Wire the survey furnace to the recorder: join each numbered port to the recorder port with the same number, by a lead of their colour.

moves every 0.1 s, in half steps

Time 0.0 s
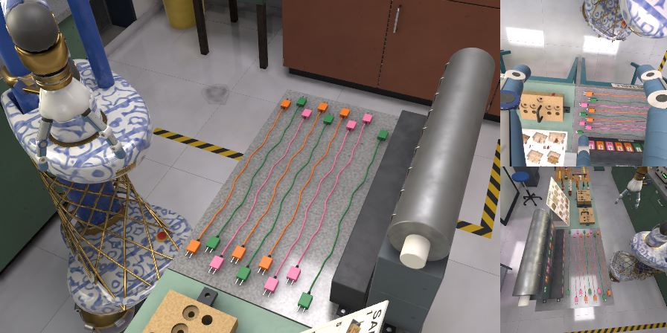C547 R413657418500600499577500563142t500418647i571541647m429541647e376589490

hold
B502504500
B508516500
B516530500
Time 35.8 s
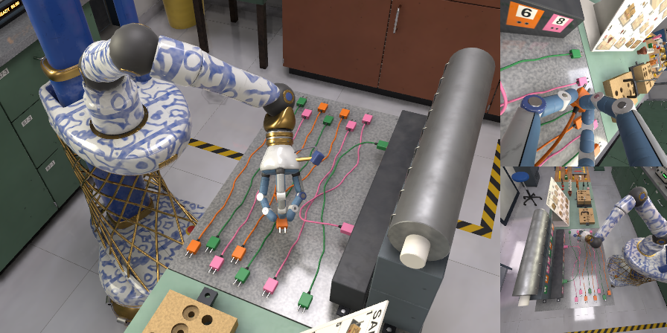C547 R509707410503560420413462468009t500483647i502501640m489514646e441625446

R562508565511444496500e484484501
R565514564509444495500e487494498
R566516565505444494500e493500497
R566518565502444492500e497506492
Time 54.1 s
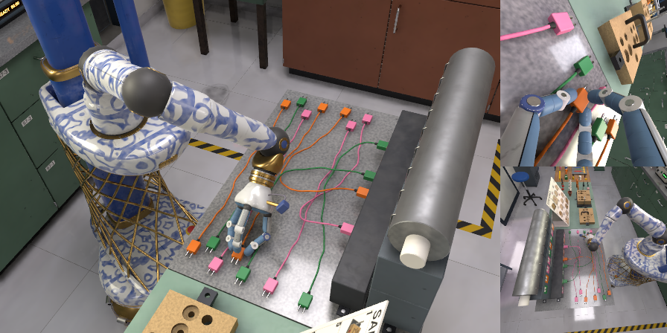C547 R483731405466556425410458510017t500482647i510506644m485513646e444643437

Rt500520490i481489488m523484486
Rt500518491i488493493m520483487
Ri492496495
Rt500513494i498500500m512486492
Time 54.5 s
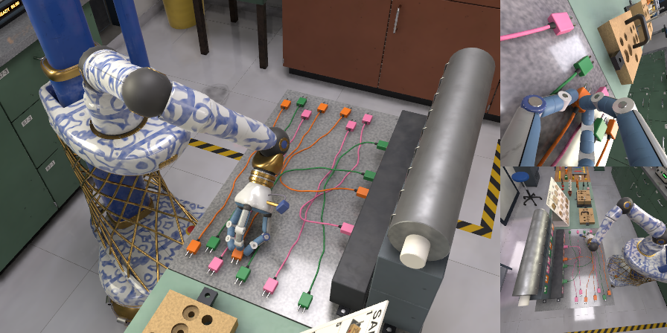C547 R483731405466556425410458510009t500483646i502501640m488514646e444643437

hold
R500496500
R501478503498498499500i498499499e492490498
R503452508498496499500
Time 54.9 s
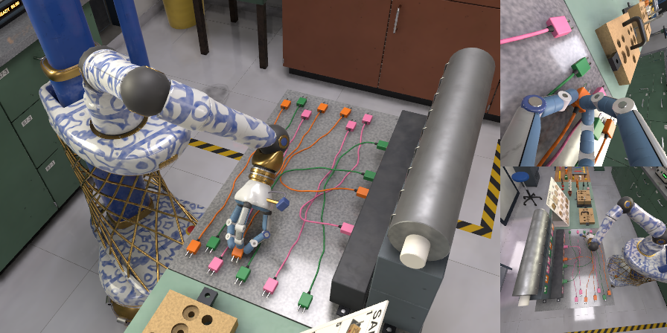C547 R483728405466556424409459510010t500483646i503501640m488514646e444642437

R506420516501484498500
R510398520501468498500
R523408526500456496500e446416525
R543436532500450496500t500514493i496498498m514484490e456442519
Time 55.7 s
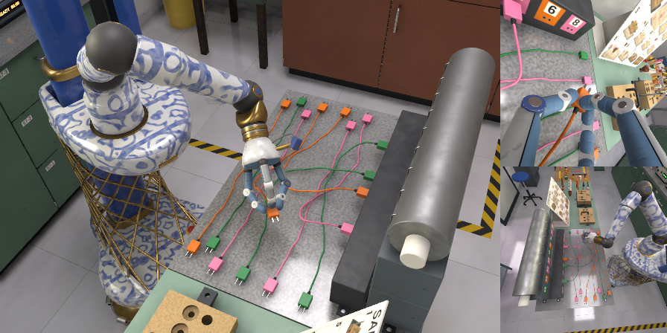C547 R504708417522556420419464453009t500483646i502501640m488514646e432622443

R581518534501444494500e494514484
R581518534501444494500e493522479
R580518532501444494500
R581520530502444492500
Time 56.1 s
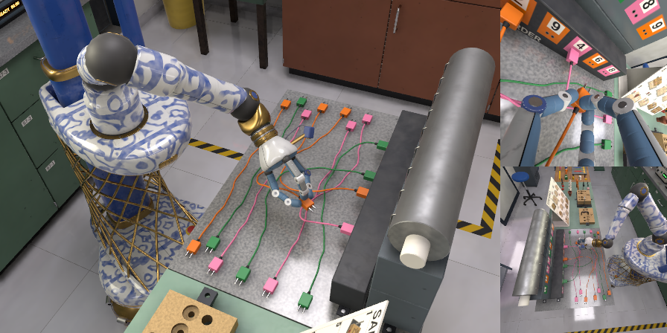C547 R522712425554554435443467425009t500483646i502501640m488514646e431625440

R580522527502444492500
R577526524501446494500
R563536512501458494500
R549544499500470496500
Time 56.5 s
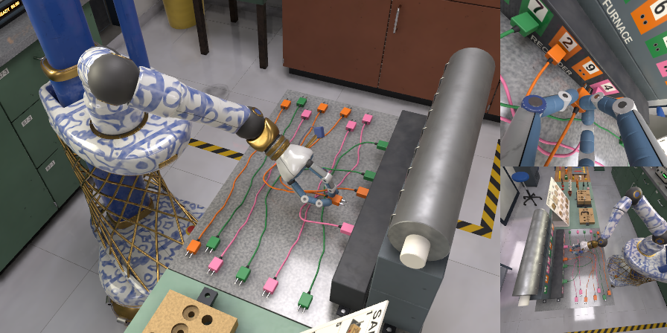C547 R537718429574552457470469410009t500483646i502501640m488514646e431633435

R536540490501482498500
R528528489501490498500
R515514492
Rt500512494i498499499m512486492
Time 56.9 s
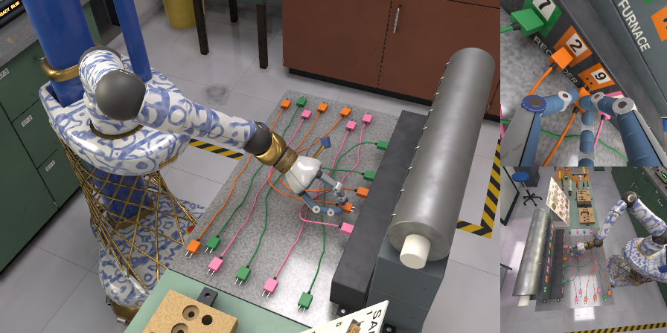C547 R542723427577551462475469408009t500483646i502501640m488514646e433640432

hold
hold
R504502500505504498500e499512493
R509504500508506497500
R511502496
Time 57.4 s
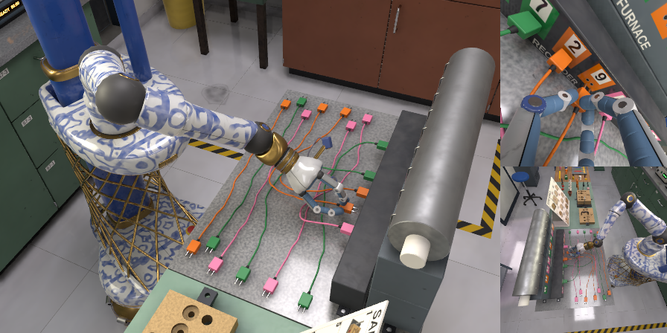C547 R543723427577552462473472408010t500483646i503501640m488514646e433642431

R512500494501502498500
R512500494
R512500494
R512500494
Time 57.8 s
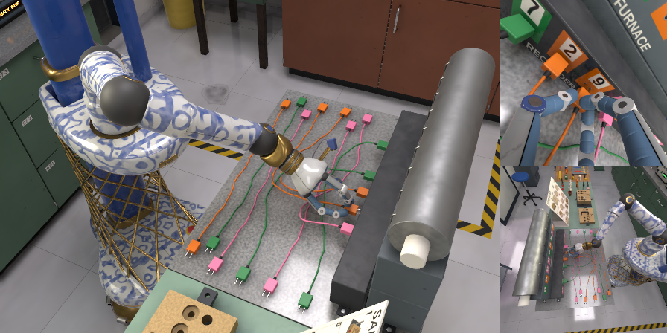C547 R546723426577551461472473408010t500483646i503501640m488514646e435643432

R512500493
R514500494t500514493i496499498m514484490
R514500494t500516492i494497496m516483488
R514500494t500518491i492497495m518482487
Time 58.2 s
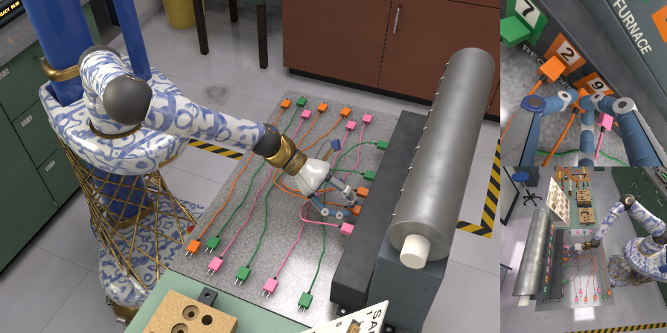C547 R547723426577551462472473408009t500483646i502501639m488514646e436643432

R515500492
R516500490i493497496
R516502490
R513502491
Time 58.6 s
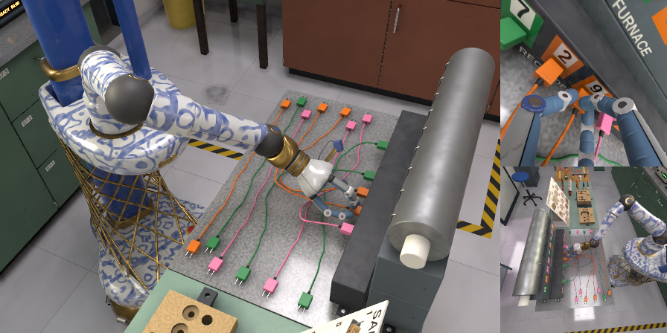C547 R549723425577552462472473408009t500483646i502501639m488514646e437643433

R512500493
hold
hold
R506502496t500509496i497498499m510491495
R503502499t500501500i500500501m501500500
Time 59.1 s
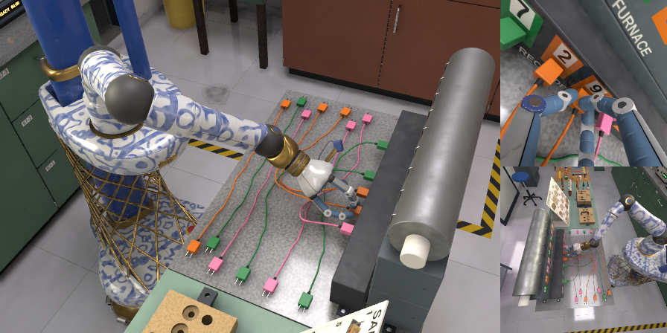C547 R549723425577551462472473408009t500483647i502500639m488514646e437643433

R501500498t500499500i501501500m499500500
R501500498t500498500i502501500m498500500
Ri503501500m498500500
Rt500498499i503502500m497501499
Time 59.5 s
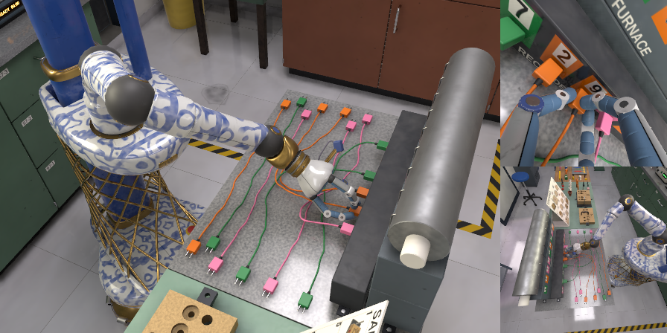C547 R549723425577551461472473408014t500480647i504501639m486516646e437644432

R499500502t500493500i511507504m492501500
R495500502t500493500i514509506m492499501
R482494509t500496500i514508506m495498501
R465486517500502500500i509505504m498498500
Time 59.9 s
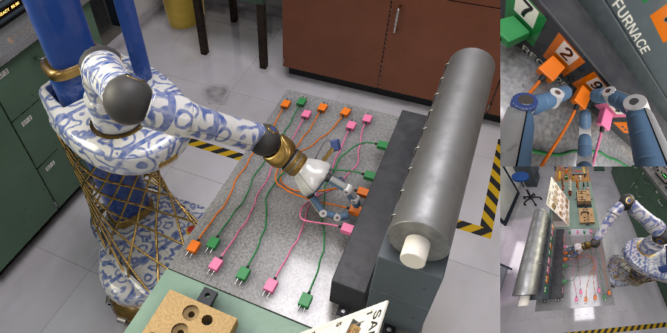C547 R546722426577551461472473408032t500474647i517510645m479514647e436643432

R446470525499512502500t500501500i506503502m499498500
R432458525499524502500i503502501
R426464515496540503500e499452526
R428478501496550505500e517472526
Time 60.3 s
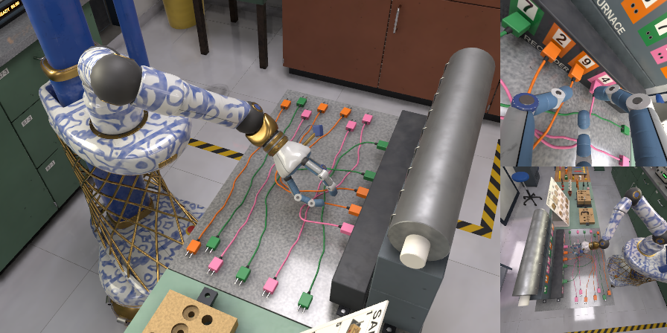C547 R532715429567551446454471416034t500475647i521512646m478513647e432633435

R434490490494554504500
R433494488492558503500
R428496488494558504500
R427496490497558505500
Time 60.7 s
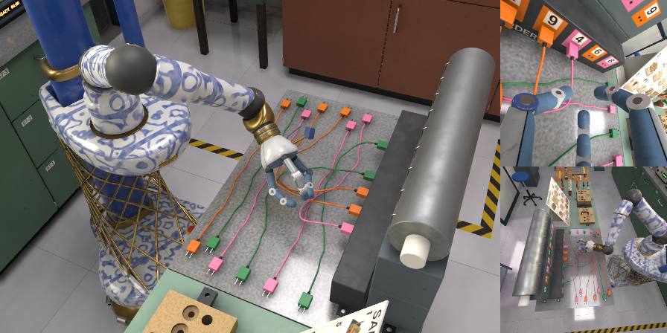C547 R517714426539550423426468441034t500475647i521512646m478513647e439631440

R419496492499558506500e523506511
R416496495503556508500e515508505
R410496497505556509500e506504501
R405496499507558508500e500500500
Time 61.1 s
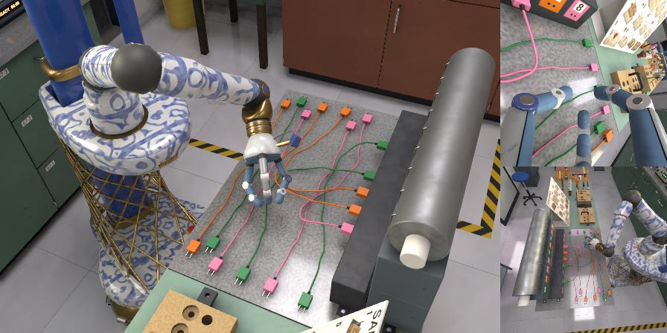C547 R498714426505553416410465473034t500475647i521512646m478513647e441632441

R402496500509558509500e497480512
R403498498511556510500e491478509
R419512494509548509500e495492502
R437530488508540506500e503500504
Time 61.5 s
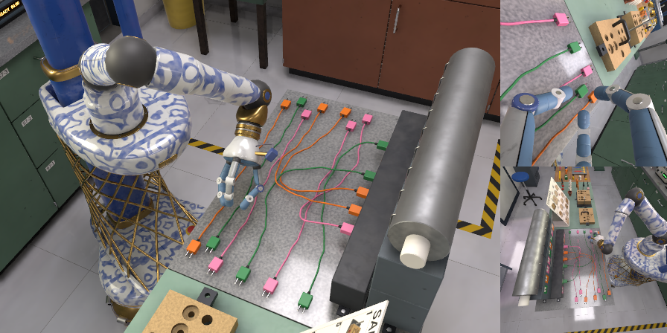C547 R478715425473558423408461503034t500475647i521512646m478513647e439629442

R463538484505528504500e511510501
R483536485501516503500
R494526490
hold
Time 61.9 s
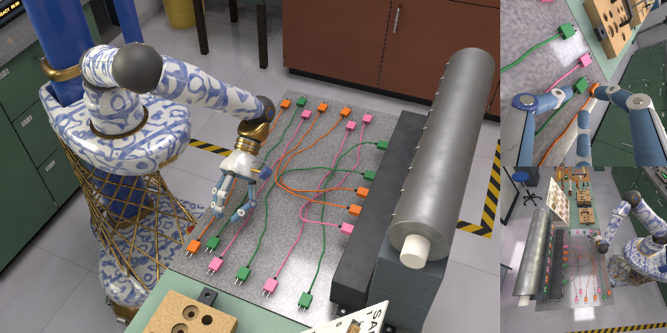C547 R475722422464559427409459512034t500475647i521512646m478513647e441632442

hold
hold
R491506487
R483516476497500501500
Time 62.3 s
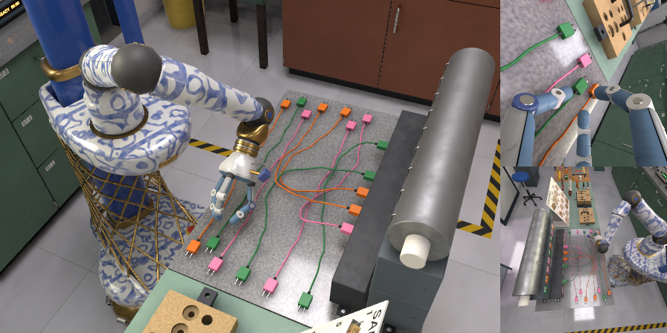C547 R473723421464558427409459512034t500475647i521512646m478513647e441632441

R476522466
R475524464496500503500
R478524467
R486524478497500501500
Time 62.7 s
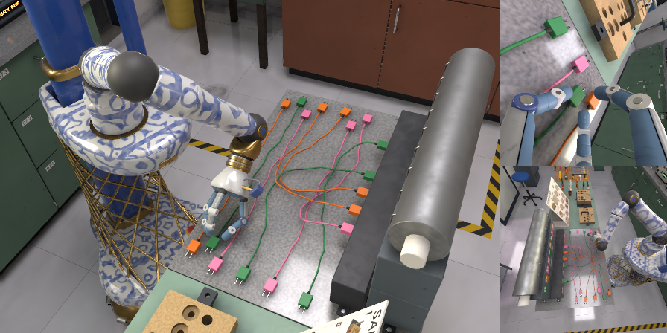C547 R469728414463556426410458513034t500475647i521512646m478513647e439634438

R492522485
R494520490e499518488
hold
R498504499
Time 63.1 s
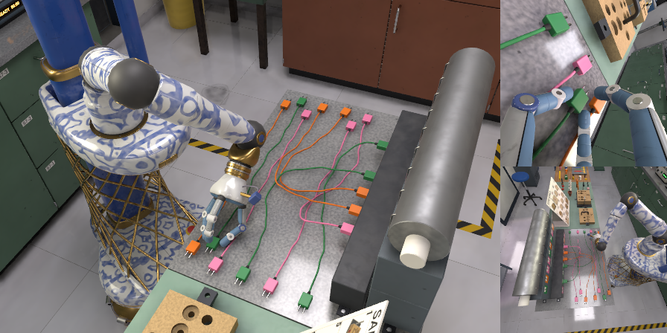C547 R468731412463556426410458514033t500476646i521512646m479513647e439637437

R498504499t500505500i496498500m504497500
Rt500510500i491495500m509494500
Rt500502500i497498499m503497499
Rt500508497i490494495m510492495
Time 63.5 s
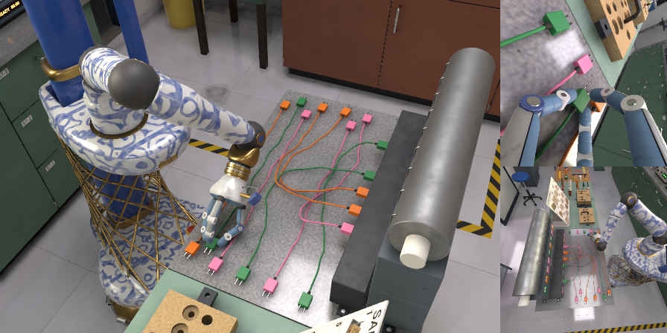C547 R468731412463556426410458513023t500481646i516509646m483512647e439638437

Rt500515493i483490490m519486489
Rt500519492i480488489m522485487
Ri486492493
Ri493496496
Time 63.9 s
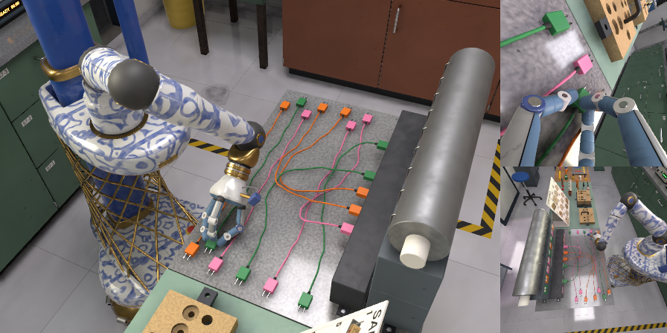C547 R468731412463556426410458513009t500483646i503501639m489514646e439638436

Rt500514493i496498498m514484490
Rt500511494i499500500m511486492
hold
R501488503
R504466506
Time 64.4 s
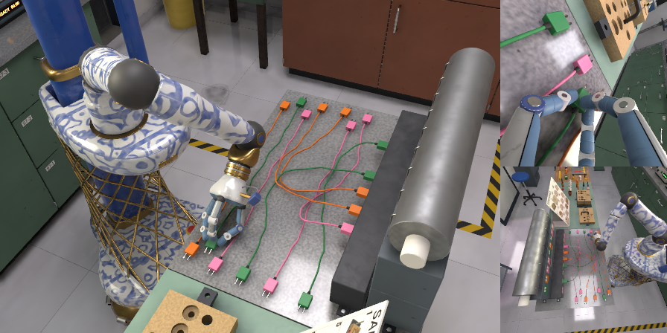C547 R468730412463556426410458513010t500483646i503502640m488514646e439637437

R506434512501490498500
R507402517500474496500e450414531
R525398532500462496500i498499499m512486492e447410541
R554416548500452496500t500514493i496498497m514485490e468428544
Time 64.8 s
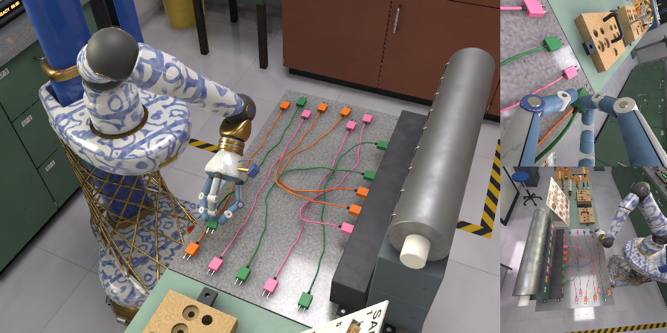C547 R471713416477557421408461498010t500483646i503502640m488514646e431622443

R585452563498448495500t500515493i494497496m516483489e500460538
R602486569498450495500t500516492i493496495m517483488e529494523
R612506572501452494500e547514514
R614512572501452494500e550522511
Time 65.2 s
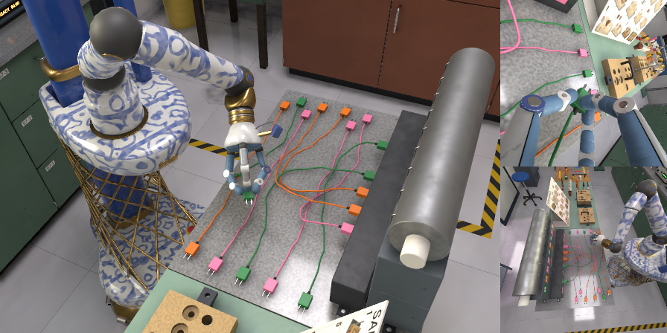C547 R492707430509556418413464465010t500483646i503501640m489514645e435618449

R614514572501452494500m516483488e550526511
R614516572501454494500e548528510
R615516571501454494500e547530509
R616516573501452494500e542530509
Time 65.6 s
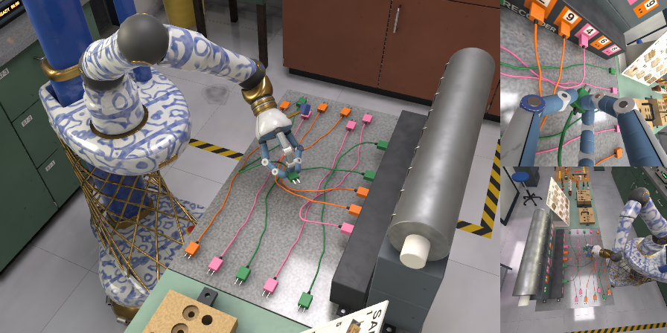C547 R517710446538555426428467439010t500483646i503501640m489514645e446624451

R615514571501452494500e540532508
R615514571501452494500e537534507
R614516568501452494500e535536506
R611518564501452494500e534540503
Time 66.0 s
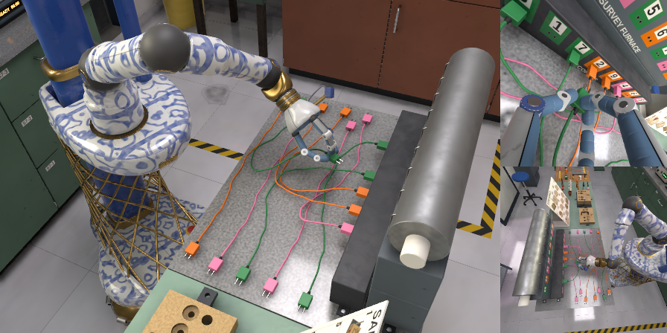C547 R542713461562554443452469418010t500483646i503501640m489514645e454631454

R595526548501458494500
R571540523501466494500
R548544501502478496500
R534534490501486498500
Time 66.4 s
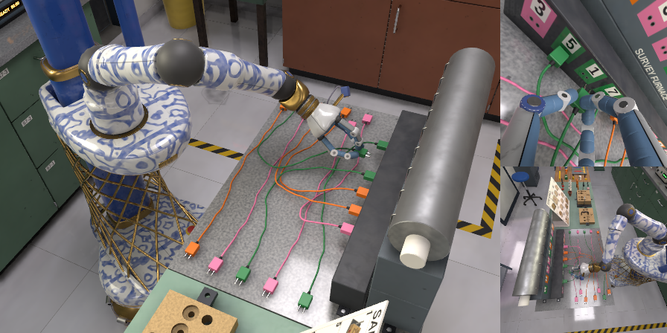C547 R559720468575552459471470409010t500483646i503501640m489514645e460639453

R521522488
R508510493
hold
hold
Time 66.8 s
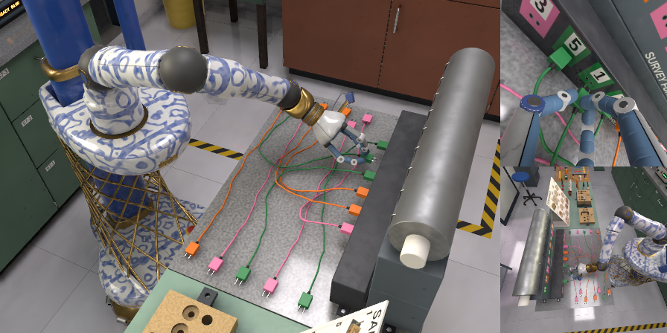C547 R562723466577551462474470408010t500483646i503501640m489514645e461642452

hold
hold
R503500499504500497500
R505502498507500495500
R507502499507500495500
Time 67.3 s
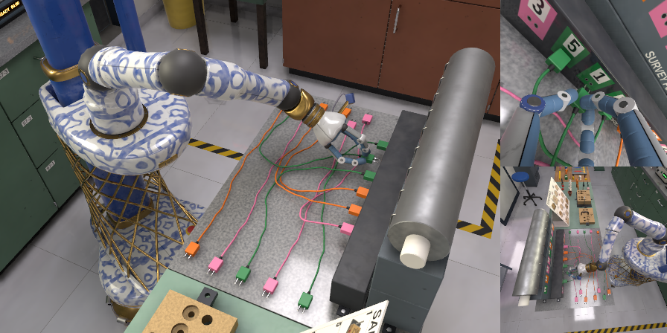C547 R562723466578551463473474407010t500483646i503501640m489514645e460643451

R507502499506500496500
R508502497
R512500494
R512500494
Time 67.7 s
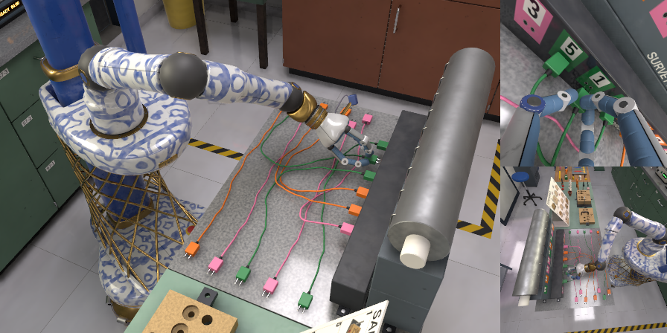C547 R565723466578550464473476407010t500483646i503501640m489514645e460644451

R512500494
R512500494
R512500493
R512500493t500515493i494497496m514484490
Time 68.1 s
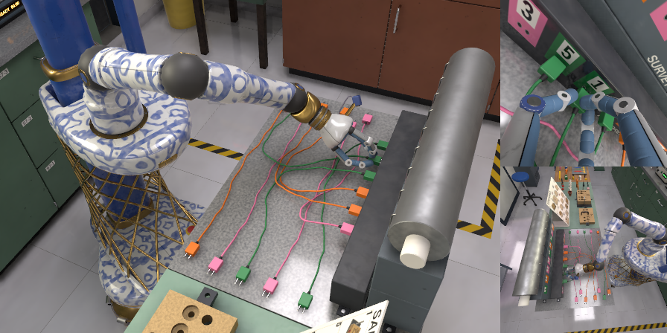C547 R567723465579551464473476407009t500483646i503501639m489514645e461645451

R514500494t500516492i492496495m516483488
R514500494
R515502492
R515502492i493497496
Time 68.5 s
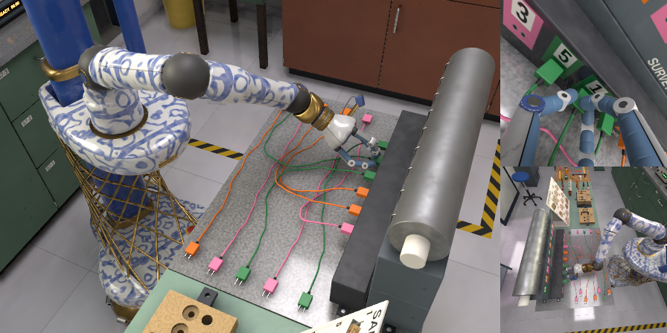C547 R568723464578551464473476407009t500483646i502501639m489514645e462646452

R512500493501500498500
R513500491
R515502492
hold
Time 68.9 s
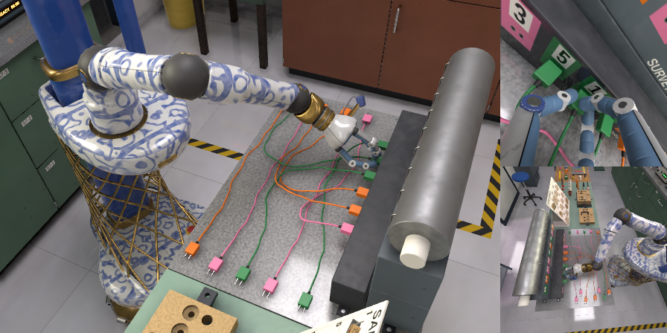C547 R569723464579551465473476407008t500483646i501501638m489514645e462646452

Ri496498498
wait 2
R507502495t500509496i498499499m509491495
R504502497t500499500i499500500m501500500
R503502499i501500500m499500500
R501502498t500499500i502501500m498500500
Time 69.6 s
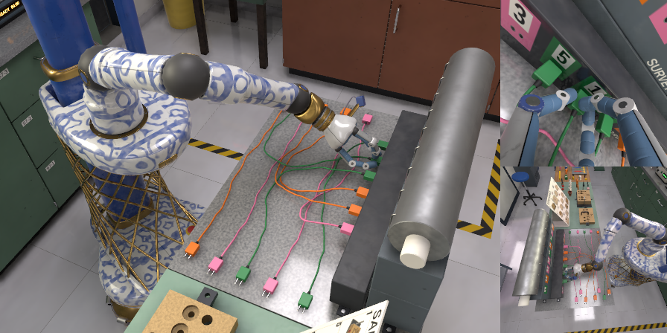C547 R569723464579550464473476407010t500481646i501501638m488515646e462646452

Rt500498500m498500500
R498502499t500497500i503502501m497500500
R497500501t500494500i511507505m492500501
R494498504i514508507m492499501
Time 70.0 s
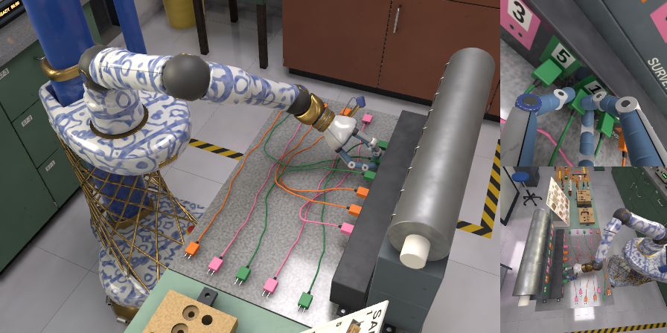C547 R569723463579550464473476407018t500477646i506503639m485515646e462646451

R482494509t500497500i514508506m494498500e492496494
R468488516i510506504m497498500e487486494
R448470520499506502500e482464500
R436456514498514504500i504502501e480450506
